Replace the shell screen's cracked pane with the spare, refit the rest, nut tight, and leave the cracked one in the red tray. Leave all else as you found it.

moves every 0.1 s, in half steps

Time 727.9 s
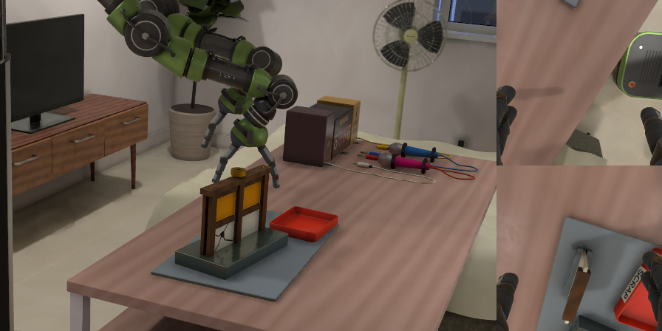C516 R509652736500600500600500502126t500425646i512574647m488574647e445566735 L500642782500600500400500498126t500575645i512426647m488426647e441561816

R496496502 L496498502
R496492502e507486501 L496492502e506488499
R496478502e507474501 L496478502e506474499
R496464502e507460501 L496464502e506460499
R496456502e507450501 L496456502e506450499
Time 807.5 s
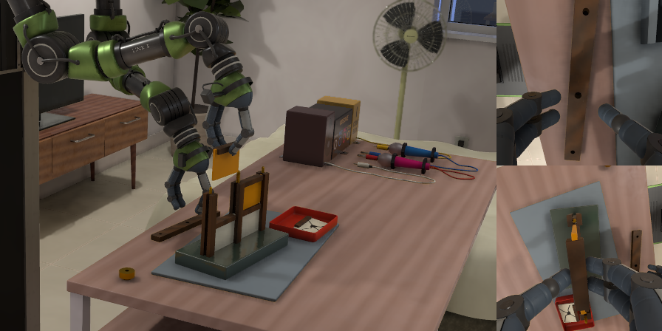C516 R497611657498600502417497555011t500485644i512513646m488514646e402575685 L476661710499600500583500445039t500529645i512472647m488472647e415586790

R499534503
R496530502
R496524502
R496522502
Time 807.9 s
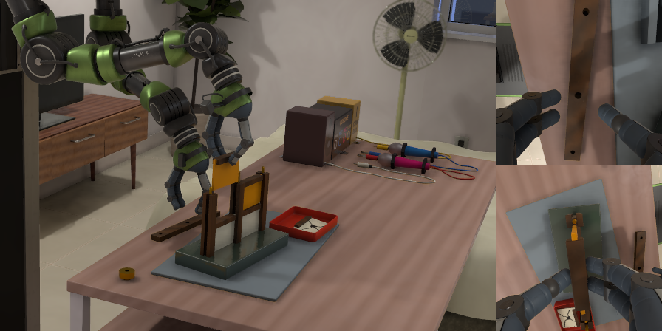C516 R497616657498600502417497555011t500485644i512513646m488514646e401575686 L476661710499600500583500445039t500529645i512472647m488472647e415586790

R498520501
R498514501
hold
hold
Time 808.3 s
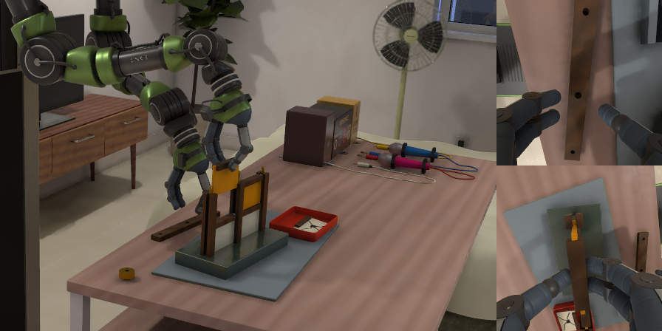C516 R497619657498600502417497555011t500485644i512513646m488514646e400576686 L476661710499600500583500445039t500529645i512472647m488472647e415586790

hold
hold
R498512501t500512496i500488495m500489495 L498508501
R498528501 L496518502
R498556501m500488495 L496534500
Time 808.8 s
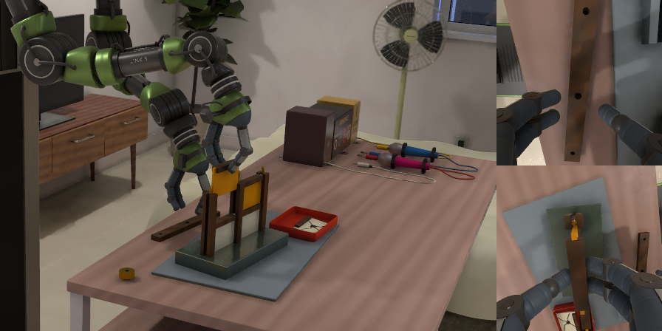C516 R497621657498600502417497555011t500485645i512513646m488513646e400576686 L476662710499600500583500445039t500529645i512472647m488472647e415586789

R498572501t500513495 L494544501
R498570501m500489496 L496544500501500497500
R498556501t500510496i500491496m500492497 L496536502t500496500i500504500m500504500
R498534501t500503499i500497499m500497499 L498524501t500489500i500511500m500511500
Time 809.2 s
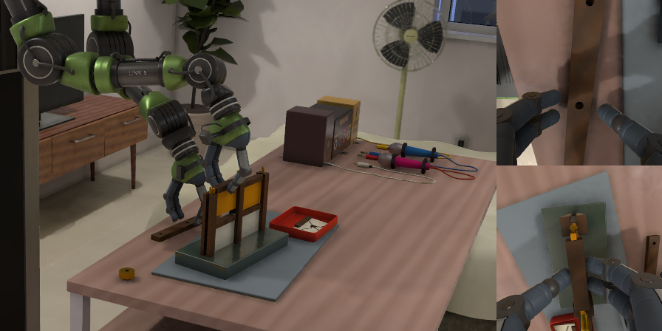C516 R497632657498600502417497555011t500485645i512513646m488513646e399576686 L475669710500600500583500445038t500528645i512473647m488473647e416586788

R498518501t500499500i500501500m500501500 L496514502500500500500t500496499i500504499m500503499
Rt500498500i500502500m500502500 L498506501t500498500i500503500m500502500
Rt500497500i500503500m500503500 Lt500499500i500501500m500501500
Rt500496500i500504500m500504500 Lt500492498i500506499m500507499
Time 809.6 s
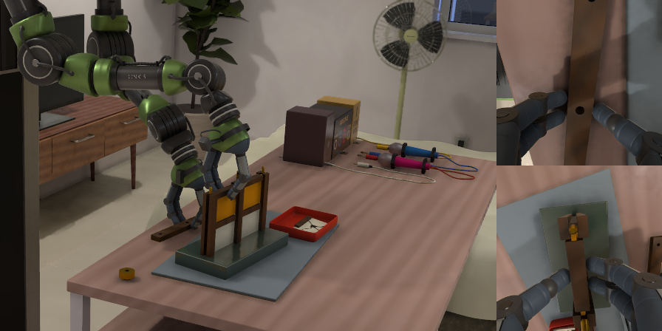C516 R497634657498600502417497555016t500483645i512515646m488516646e399576686 L475671710500600500583500445027t500523645i512479647m488478646e416586787

Rt500493500i500507500m500506500 Lt500486496i500511497m500511497
Rm500506500 Lt500484494i500513496m500512496
Lt500486495
R496492502 Lt500486495i500513496m500512496
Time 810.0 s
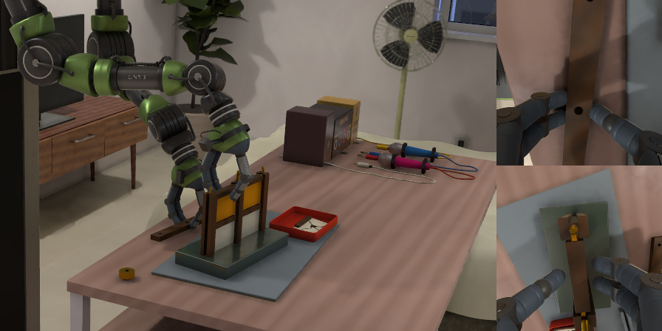C516 R497634657498600502417497555027t500477645i512521646m488521646e399576686 L475671710500600500583500445021t500519644i512481646m488481646e416586787

R496482502
R498460501
R498434501
R484418493500504500500t500499500i500502500m500501500
